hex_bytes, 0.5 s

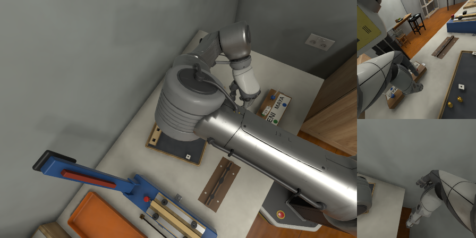R 186 318 533, 0 100 0, -64 0 77, 104, tips 9 -10 133, 25 112 135, 7 113 135, -11 113 131. L 133 639 288, -10 99 -7, -53 1 84, 14, tips 15 -29 134, 16 -72 136, 7 -47 80, -10 -43 71. Camera 778, -12 93 34, 99 13 0

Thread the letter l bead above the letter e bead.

7FC7FB7FE800800800000800800800800800800800800800800800800C5AB6DA59766813C6EDE7800800800800800800800800800800800800
